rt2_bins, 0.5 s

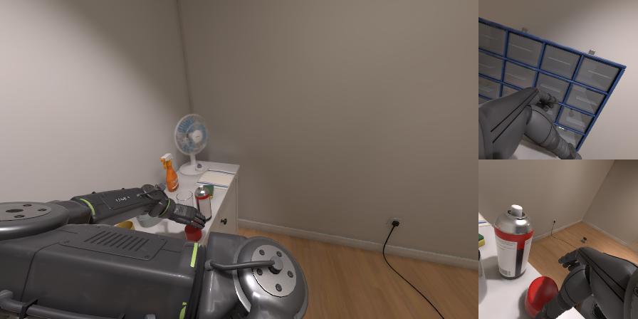R 354 -491 898, 9 -32 -94, -96 -26 0, 81, tips 13 -10 103, 18 89 104, 3 90 105, -11 90 102, -24 88 86. L 498 -90 1232, 45 -74 -49, -87 -48 -8, 81, tips 13 10 103, 18 -89 104, 3 -90 105, -11 -90 102, -24 -88 86. Camera 74 -90 1374, 20 -88 -43, -98 -22 0

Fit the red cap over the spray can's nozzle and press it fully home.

0 129 123 86 128 129 128 0 128 128 128 128 128 128 128 128 128 128 128 128 128 128 128 128 127 128 128 128 128 0 128 128 128 128 128 128 128 128 128 128 128 128 128 128 128
